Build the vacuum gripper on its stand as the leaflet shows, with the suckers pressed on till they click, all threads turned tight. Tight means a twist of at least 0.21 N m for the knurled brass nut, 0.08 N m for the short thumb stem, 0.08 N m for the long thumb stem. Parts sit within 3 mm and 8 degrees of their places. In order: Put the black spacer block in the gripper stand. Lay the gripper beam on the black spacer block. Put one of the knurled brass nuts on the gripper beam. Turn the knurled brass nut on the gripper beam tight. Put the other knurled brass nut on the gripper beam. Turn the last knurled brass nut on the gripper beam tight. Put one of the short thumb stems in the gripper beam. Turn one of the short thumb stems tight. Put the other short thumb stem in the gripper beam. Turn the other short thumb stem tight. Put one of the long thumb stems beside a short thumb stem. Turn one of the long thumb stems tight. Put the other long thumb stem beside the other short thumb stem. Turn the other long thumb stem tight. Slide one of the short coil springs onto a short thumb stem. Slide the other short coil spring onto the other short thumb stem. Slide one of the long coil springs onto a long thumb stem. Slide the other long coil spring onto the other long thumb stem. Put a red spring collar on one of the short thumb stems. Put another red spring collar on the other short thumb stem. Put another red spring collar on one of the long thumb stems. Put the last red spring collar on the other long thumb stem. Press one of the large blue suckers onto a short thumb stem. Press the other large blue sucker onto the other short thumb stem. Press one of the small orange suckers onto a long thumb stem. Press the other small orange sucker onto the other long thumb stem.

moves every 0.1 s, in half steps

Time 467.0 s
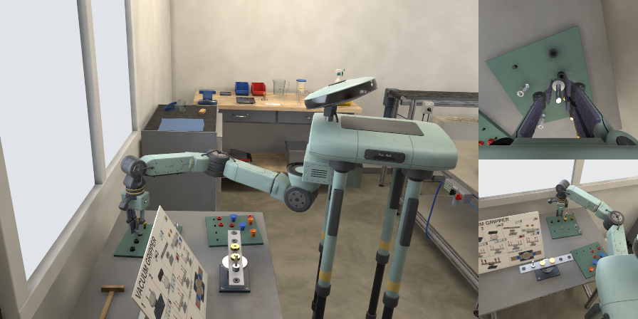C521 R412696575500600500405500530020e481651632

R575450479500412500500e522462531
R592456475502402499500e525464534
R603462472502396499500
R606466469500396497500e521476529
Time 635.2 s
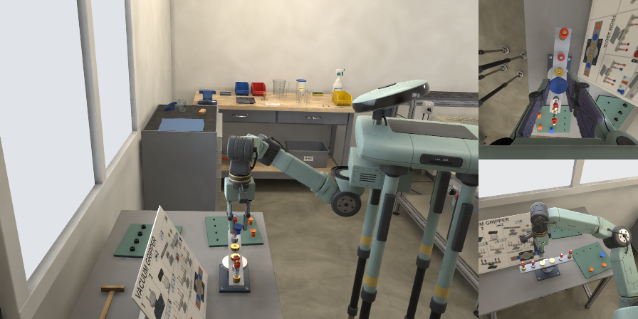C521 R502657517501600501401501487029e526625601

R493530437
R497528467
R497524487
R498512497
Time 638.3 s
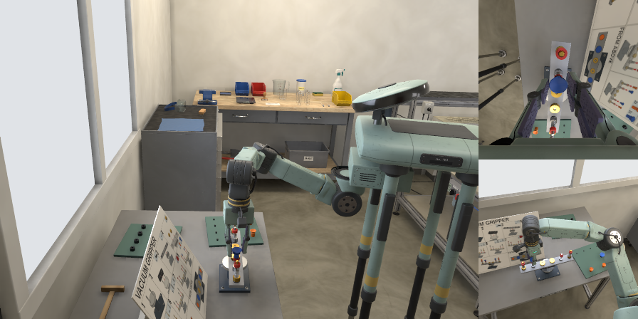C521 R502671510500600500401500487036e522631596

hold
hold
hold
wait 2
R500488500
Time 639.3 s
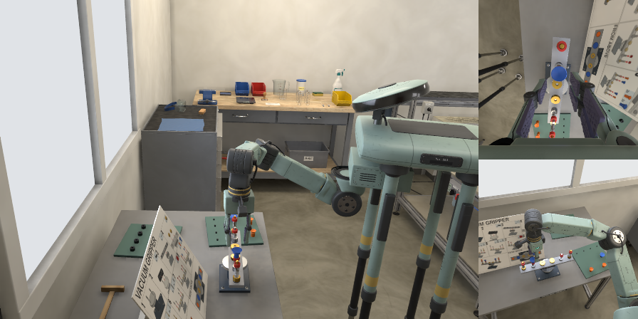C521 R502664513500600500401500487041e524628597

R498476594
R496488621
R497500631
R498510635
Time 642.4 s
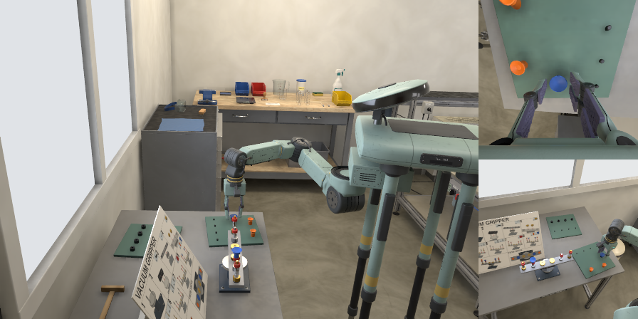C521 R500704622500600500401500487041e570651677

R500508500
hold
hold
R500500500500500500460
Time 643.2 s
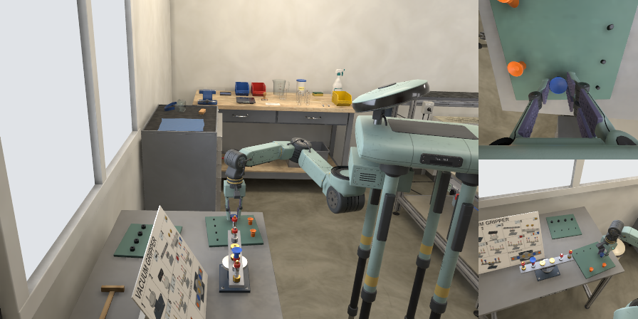C521 R500705622500600500401500487030e570651678

hold
hold
hold
R500486500
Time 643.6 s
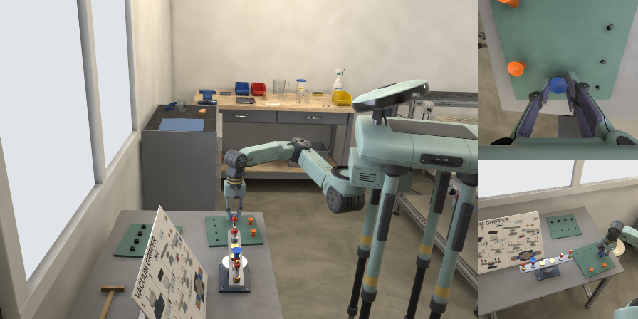C521 R500705622500600500401500487029e570651678

R500470497
R499446483
R500428462
R500414433
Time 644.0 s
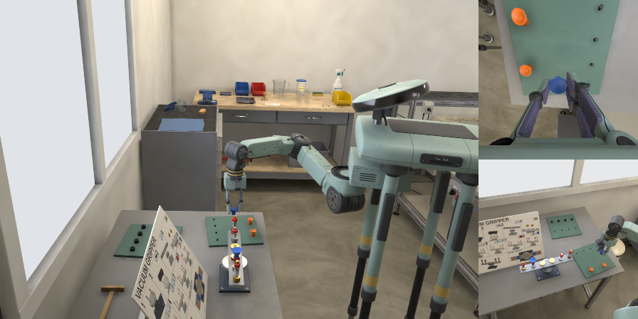C521 R500692617500600500401500487029e569646676

R500412410
R502416396
R502424391
R501430386
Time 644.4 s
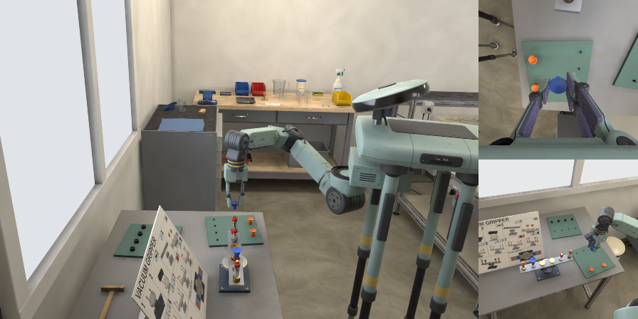C521 R500675595500600500401500487029e558634665

R500434382
R502440381e440462422
R502444378e433482416
R502456381e439484413
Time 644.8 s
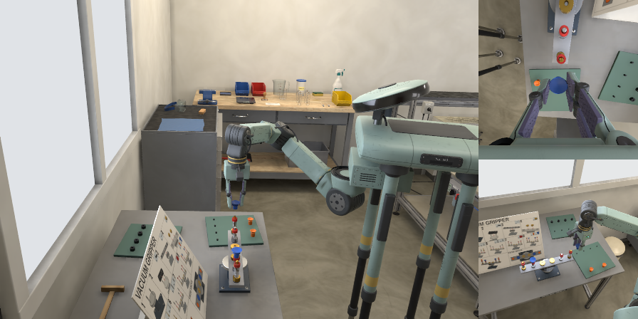C521 R501664573500600500401500487029e544626648

R501468386e449482413
R500486408e451502429
R502502429e456518445
R500516459e473518473
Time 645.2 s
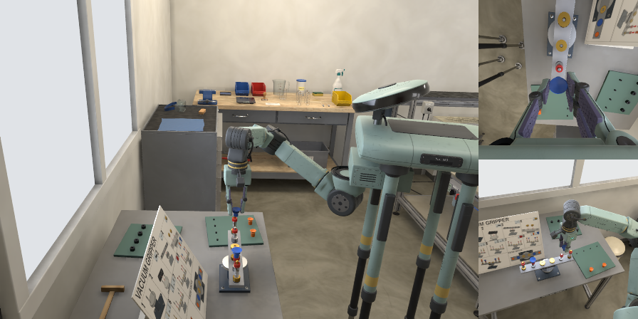C521 R501660553500600501401500487029e534625632

R499520480
hold
R500506500
hold
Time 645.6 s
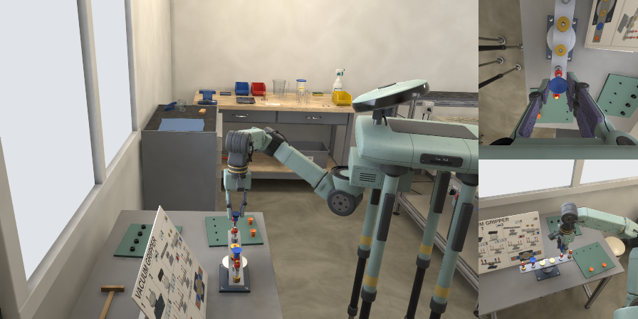C521 R501662550500600500401500487029e533627631

hold
R500500500
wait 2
R498514501
R498530501
R498536501
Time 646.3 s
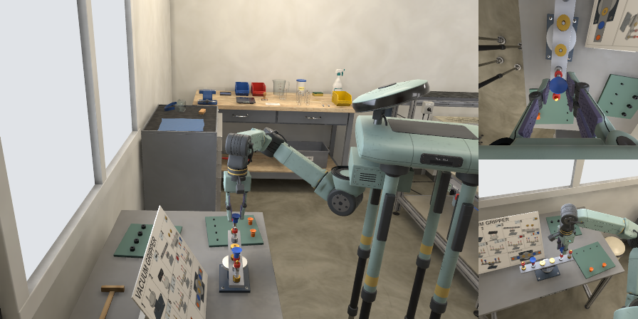C521 R501664550500600500401500487029e532628632

R500530500
R500524500
R500520500
R500512500
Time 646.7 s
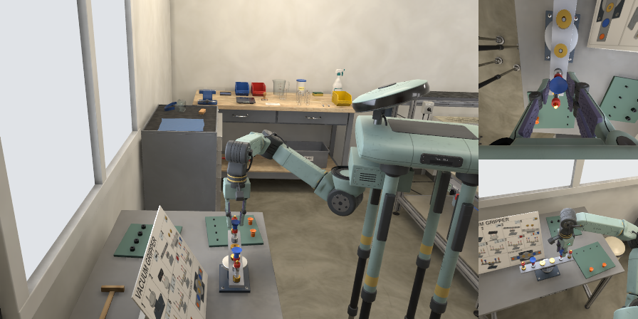C521 R501671550500600500401500487029e531631633

hold
hold
R500508500
R500514500
R500518500
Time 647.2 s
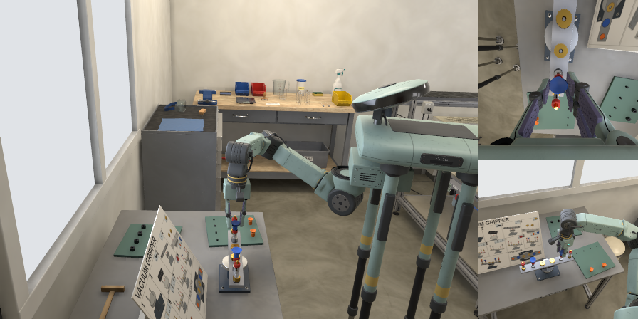C521 R501671550500600500401500487029e531631633

R499522498
hold
hold
R498508501
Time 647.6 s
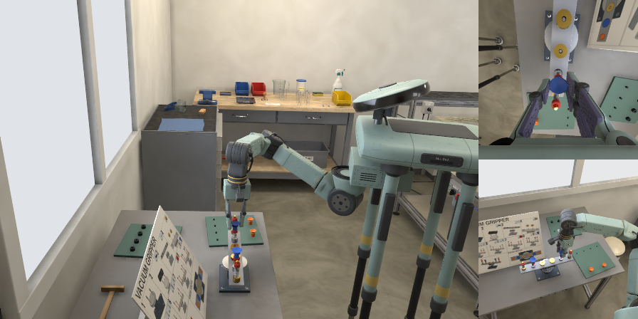C521 R501671550499600500401499487029e531631633

R498496501
R500494500
hold
hold
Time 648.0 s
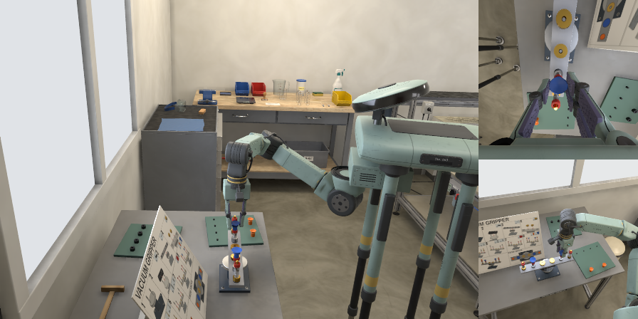C521 R501671550500600500401500487029e531631633

R500494500500500500512
hold
hold
hold
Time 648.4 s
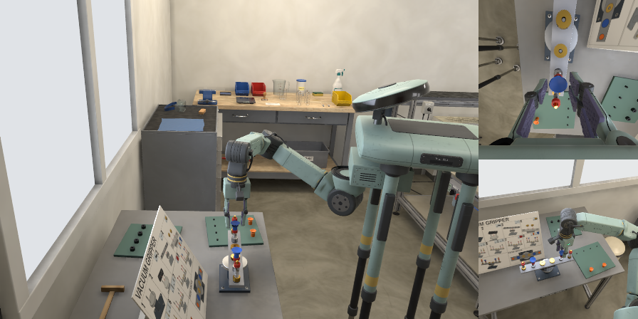C521 R501671550500600500401500487041e532630633

hold
hold
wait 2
R500490500
R500476500500500500492
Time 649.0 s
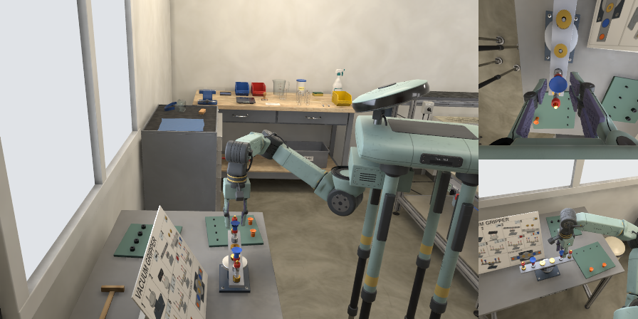C521 R501671550500600500401500487041e532630633

R502462506
R507456515
R513460533
R521474552
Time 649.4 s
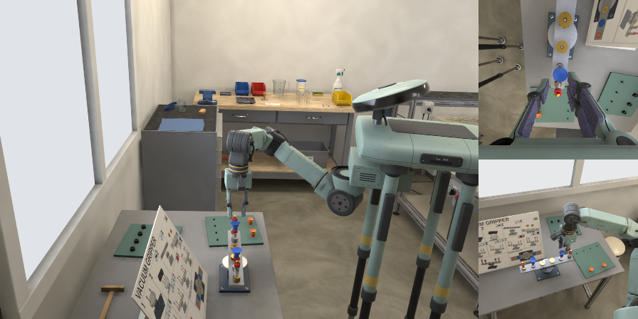C521 R502663552500600500401500487033e534627634

R530498576
R538520592
R543542602
R542554597
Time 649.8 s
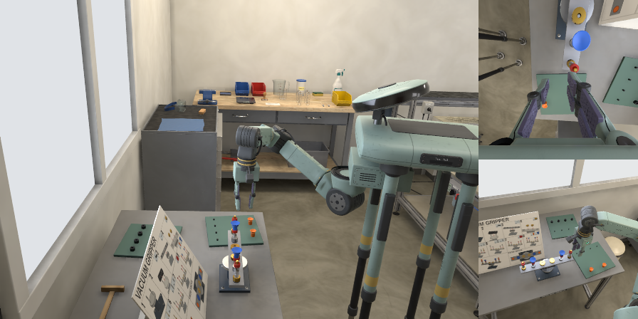C521 R509665572499600500401499487033e544631651

R540570591
R536582584e568544576
R529588569e570528562
R522588554e557530549
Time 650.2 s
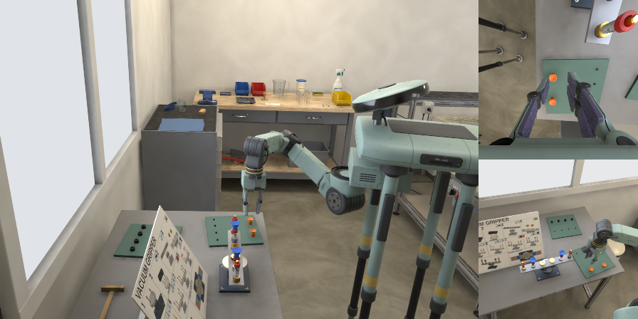C521 R517681589500600500401499487033e557640667

R515578534
R509566521
R505546509
R501526504
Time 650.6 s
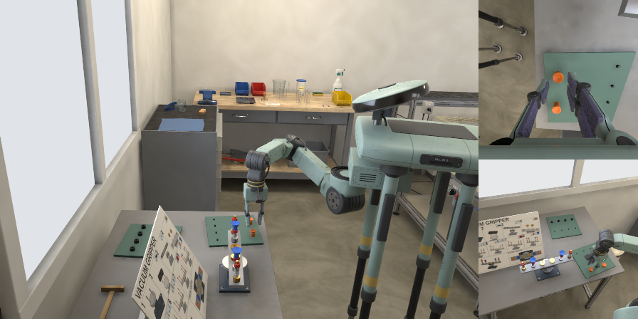C521 R519694594500600500401500487033e562647673

R500512500
hold
hold
R500500500
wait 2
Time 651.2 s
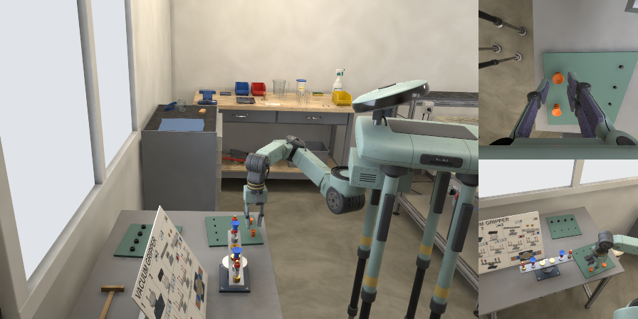C521 R519697594500600500401500487033e562648673

R500510500
R500522500
R500532500
R500532500
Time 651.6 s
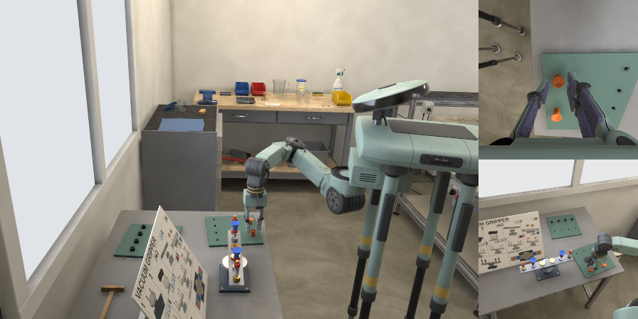C521 R519701594500600500401500487033e562650673

R500526500
R500518500
hold
R501502502
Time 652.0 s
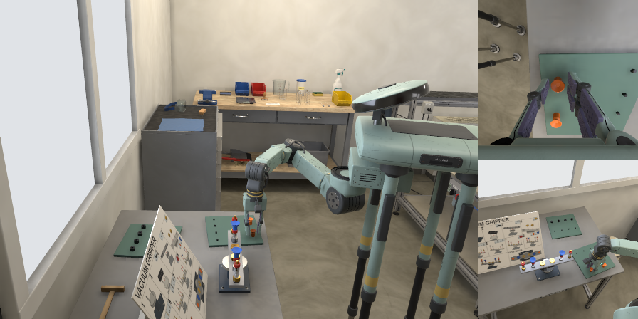C521 R519705594500600500401500487033e562652673

hold
R500500500500500500467
hold
hold
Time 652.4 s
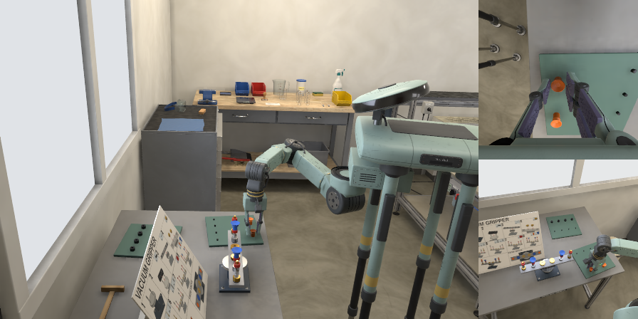C521 R519705594500600500401500487029e562652673

hold
hold
hold
hold
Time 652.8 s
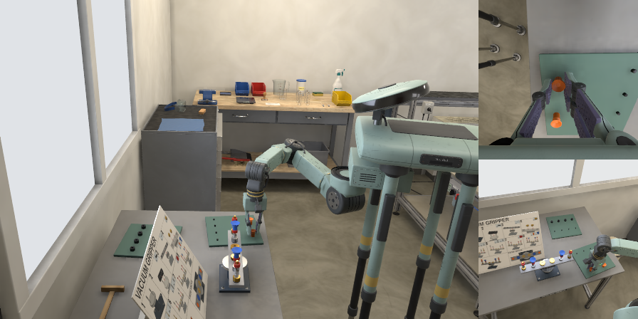C521 R519705594500600500401500487021e562652673

hold
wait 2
R500488500
R500470500
R499442493
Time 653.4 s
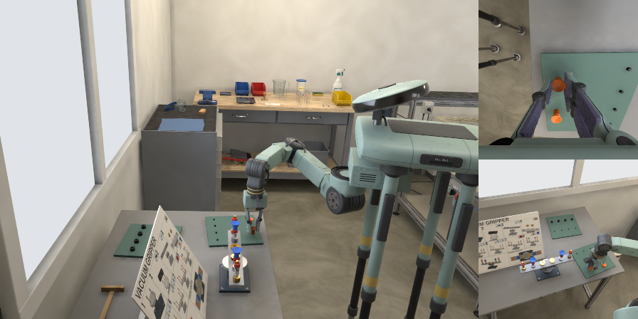C521 R519702594500600500401500487021e562650673

R498418484
R493398462
R490396439
R484402416
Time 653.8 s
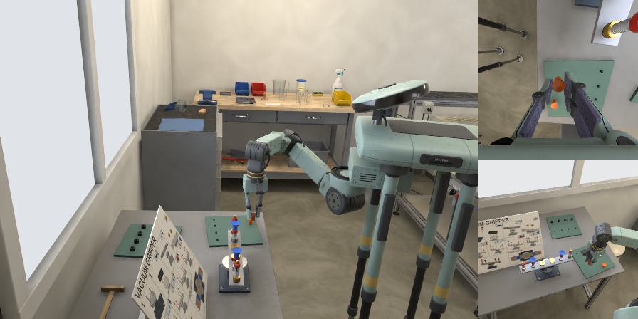C521 R517680585500600500401500487021e557639667

R481412400
R480428388
R479440381
R478452377e424480389
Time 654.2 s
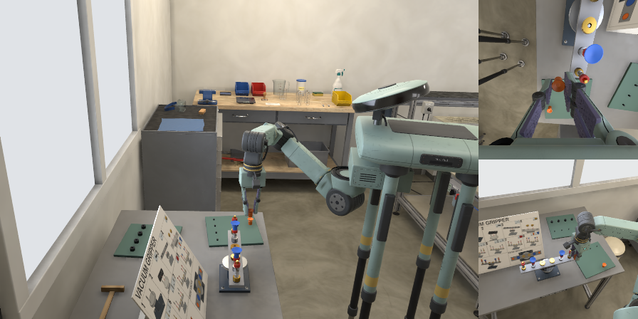C521 R513665561500600501401501487021e544626647

R477460372e426490382
R476470368e441486378
R476474371e446500374
R476480368e452508369
